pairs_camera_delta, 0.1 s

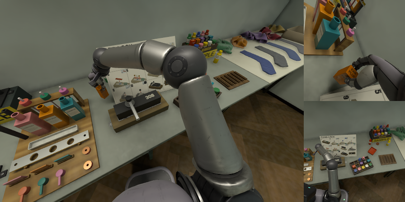R -264 -69 529, 0 62 78, -89 -35 28, 25, tips 13 20 104, 20 57 105, 6 57 105, -8 34 50. Base. Head -13 52. Camera 493, 0 -62 -78

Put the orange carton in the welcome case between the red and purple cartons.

position x=+17 y=-41 z=-49 rotation rx=-0.1 ry=+0.6 rz=+0.8 grip=-15 thumb thumb_x=+1 thumb_y=+8 thumb_z=-1 index index_x=+0 index_y=-4 index_z=-1 middle middle_x=+0 middle_y=-4 middle_z=-1 ring ring_x=+0 ring_y=+0 ring_z=-2 | base forward=+0 left=+0 turn_left=+0.0
